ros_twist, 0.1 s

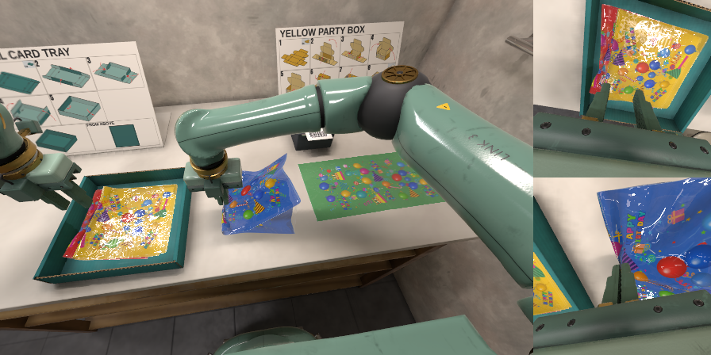R 454 57 843, -1 -2 -100, -4 -100 2, 2. L 449 355 906, 0 0 -100, -2 -100 0, 36. Base. Head -8 53. Camera 170 -10 1292, 60 -8 -80, -14 -99 0

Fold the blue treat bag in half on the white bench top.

right_twist: {linear: {x: -0.006, y: 0.066, z: -0.113}, angular: {x: 0.00, y: 0.00, z: 0.00}}
right_gripper: {position: 0.002}
left_twist: {linear: {x: 0.000, y: 0.000, z: 0.000}, angular: {x: 0.00, y: 0.00, z: 0.00}}
left_gripper: {position: 0.036}
cmd_vel: {linear: {x: 0.000, y: 0.000}, angular: {z: 0.00}}
head: {pan: 0.00, tilt: 0.00}
